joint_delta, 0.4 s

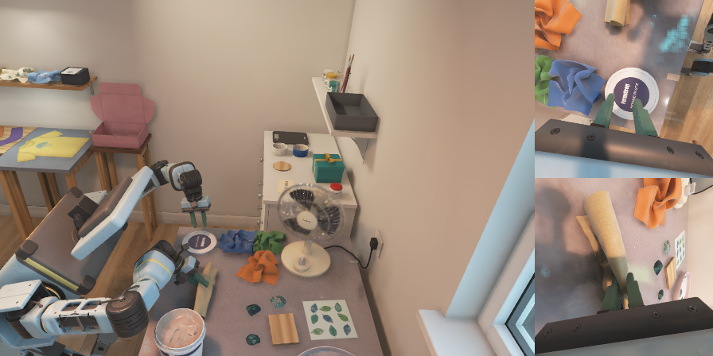R joints 149 12 -100 110 -121 86 11, 580 10 43, 71 0 -70, 70 1 71, 12. L joints 147 59 -79 111 -76 98 -36, 521 272 117, 17 -13 -98, -99 1 -17, 32. Torso joints 165. Base. Camera 786 -988 1129, 0 86 -52, 100 3 6

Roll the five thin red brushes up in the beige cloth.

R491500493491486491499497 B500500500
